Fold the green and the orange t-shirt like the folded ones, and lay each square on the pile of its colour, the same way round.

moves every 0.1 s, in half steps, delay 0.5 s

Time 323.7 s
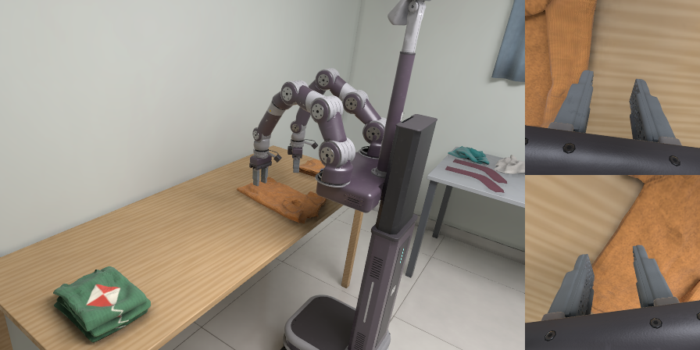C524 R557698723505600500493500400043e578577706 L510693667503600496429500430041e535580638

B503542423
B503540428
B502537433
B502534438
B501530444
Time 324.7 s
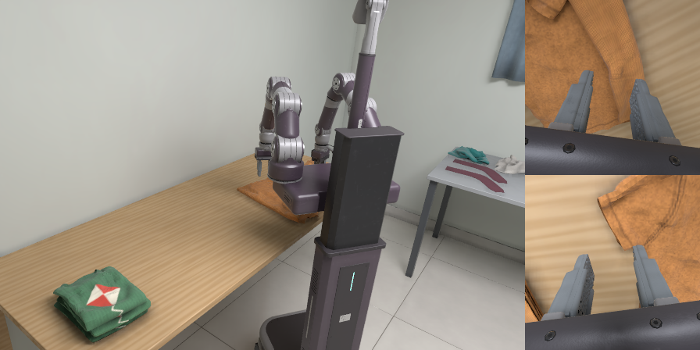C524 R584698712504600497440500420043e593577686 L515693691501600495402500479041e521580652

hold
hold
L503498499
hold
hold
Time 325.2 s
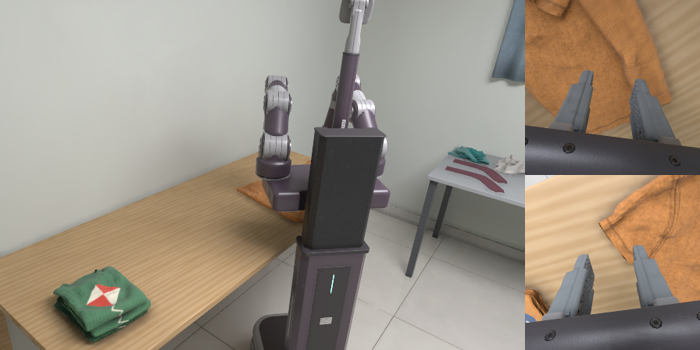C524 R590698708504600496430500429043e595577681 L518693696500600495400500493041e518580657

hold
R499500497 L500498500500498500500
R501502498 L500500504502496501503
R501508498 L500502511504492502500
R500510496 L499504517504488500500
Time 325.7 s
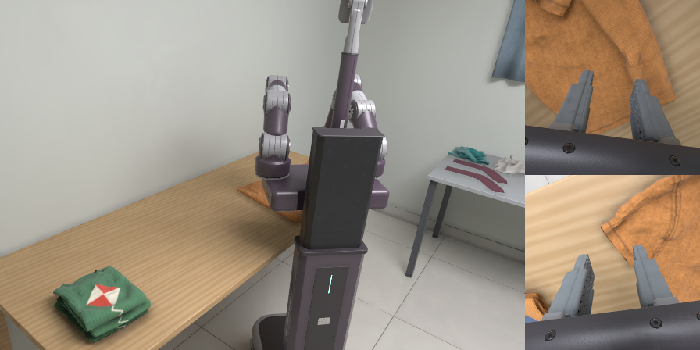C524 R591698707504600496429500430043e595577680 L519693697500600495400500494041e519580657

R500514496 L499504523506484501500
R500518496 L500506526506480501500
R501520494502498501500 L500506530508478501500
R501520494 L500506535507478503500
R501520494 L499508537509476504500
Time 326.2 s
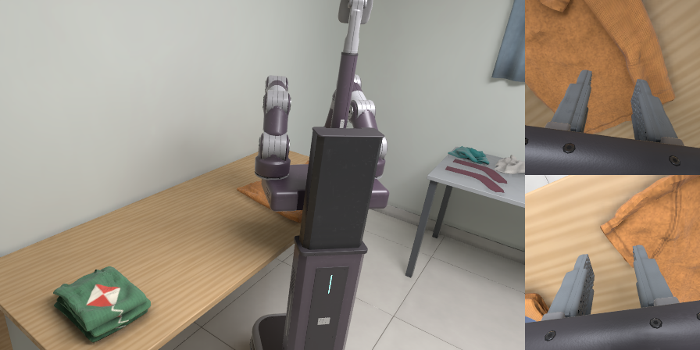C524 R591699707504600496429500430043e595578681 L519693698500600496400499491044e519580658

R500522496 L501510538510476502500
R500522496 L500510539510476502500
R499520493 L500508539510476502500
R501520494501498503500 L501510538510478502500
R500518496 L501510538509480504500
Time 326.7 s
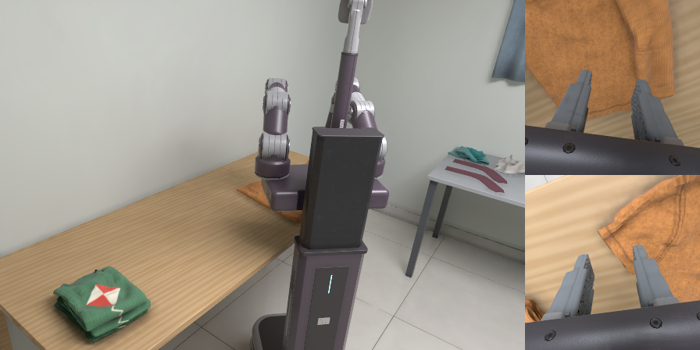C524 R590704706504600497430500429043e595581682 L518695706499600501404499474044e519584661

R500514496 L502510536507482503500
R500512496 L503510532505484502500
R500508496 L504512530505488502500
R499504497 L504512530505490502500
L505516533505490504500
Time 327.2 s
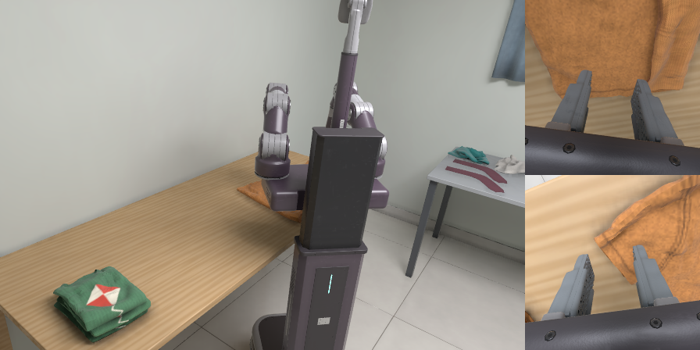C524 R590710705503600497430500428043e594586685 L518698716495600508412500453044e520589664

R501500498 L506518535507488505500
L508520536507488503500
L508520536505490502500
L506522535505490504500
L507520534505490504500
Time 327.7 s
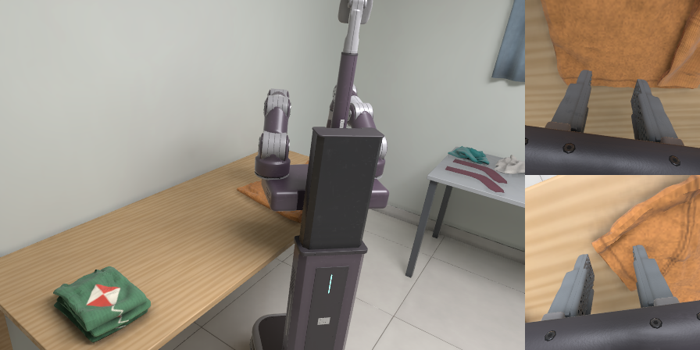C524 R590713705502600497430500428043e594588686 L519701725491599512419500442044e522596668

L508520532505492502500
L507518529505492502500
L507516525504494502500
L506512520504496502500
L503508512504496502500
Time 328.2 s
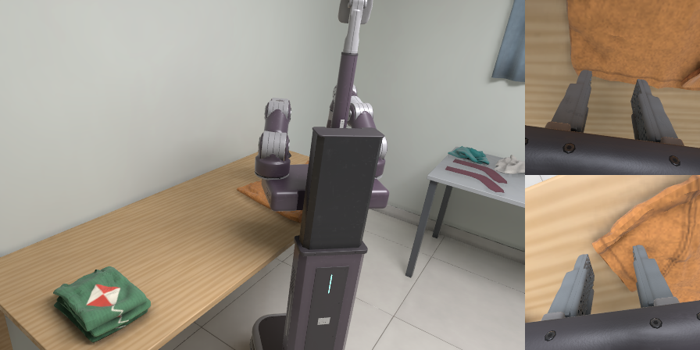C524 R591713705502600497430500428043e594588686 L521707735486598515425499434044e525607673

L501504507
hold
hold
hold
L499498497
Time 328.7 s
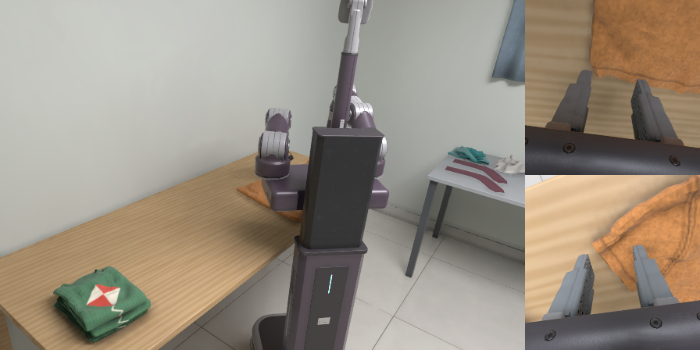C524 R591713705502600497430500428043e594588686 L523712743483597516429500429044e527618676

L499500497
R499504497 L499504497
R497510497 L499508497
R495516496 L497514497
R495518496 L497518497
R495520496 L497518497498500499500
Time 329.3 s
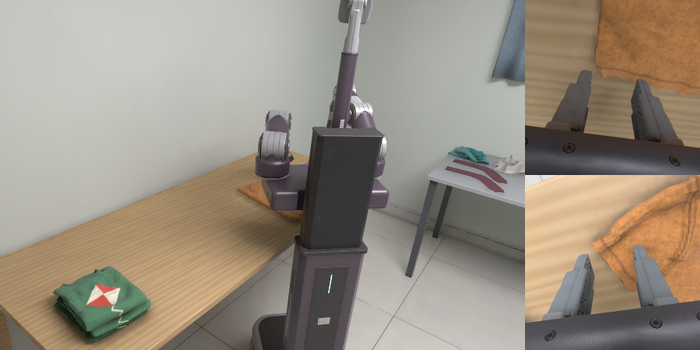C524 R591713705502600497430500428043e594588686 L523713744483597517430500428044e527620676

R497520497 L497518497
R496522494 L495522496
R495522496 L495522496501500498497
R495522496 L497518497
R495520496 L497516497
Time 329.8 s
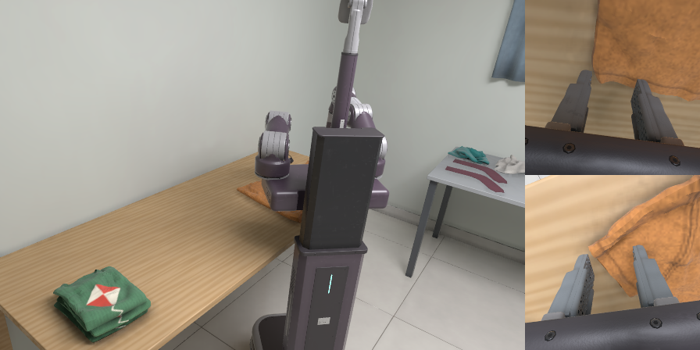C524 R590716704502600497430500428043e593591687 L523716744483597517430500428044e527623676

R497516497 L499514497
R497512497 L497512497
R499506497500500500497 L499506497
R500502496500500500492 L500504496498500499494
R498504495 L498504495
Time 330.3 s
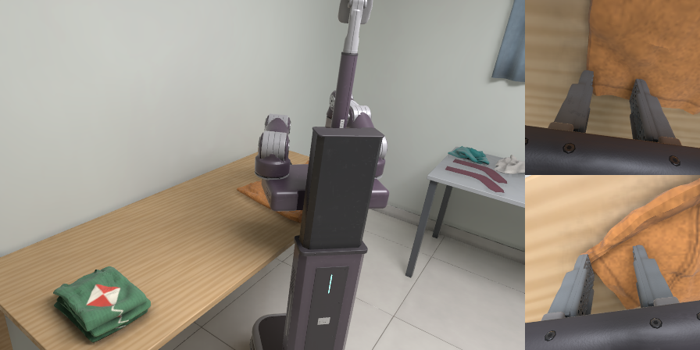C524 R589722704502600497430500428043e592597689 L522721744483597516430500428041e526628676

R496504494500500500495 L494504493500500500494
R495502491 L492504492
R493502491500500500493 L493504491500500500494
R493502491 L493504491
R495502491498500499494 L493504491500500500495
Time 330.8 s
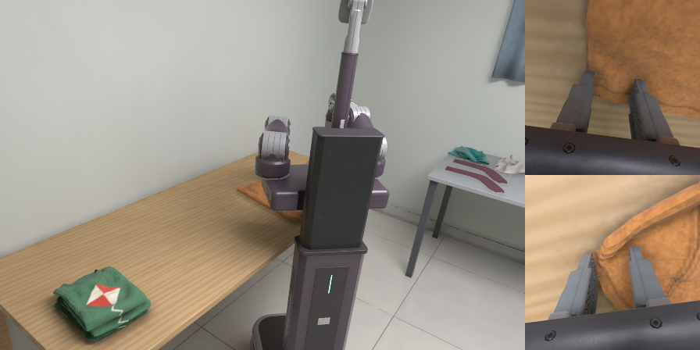C524 R588725703502600498430500428035e591599689 L522724744484597516430500428035e526631676

R495504491 L493504491
R495504491500500500494 L493504491500500500494
R494502489 L491504490
R494502489500500500496 L493504491500500500496
R495504491 L493504491
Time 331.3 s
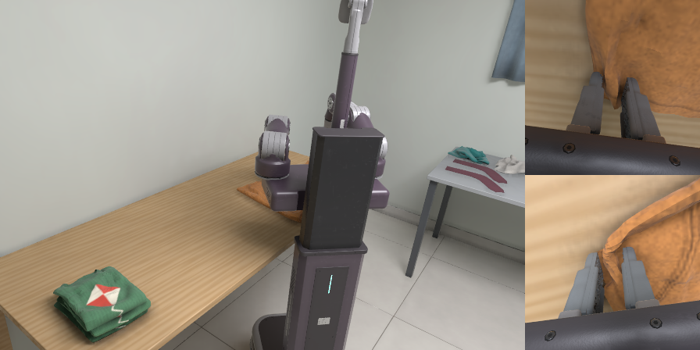C524 R587725702502600498430500428023e590599689 L521724743484597516430500428023e525629676

R495504491 L493504491
hold
hold
hold
R500504496498500499495
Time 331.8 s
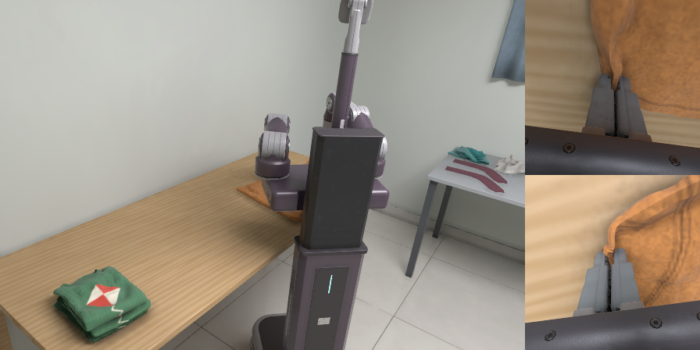C524 R586725701503600498430501428007e588599688 L519724742484597516430501428006e524627676

hold
hold
hold
hold
hold
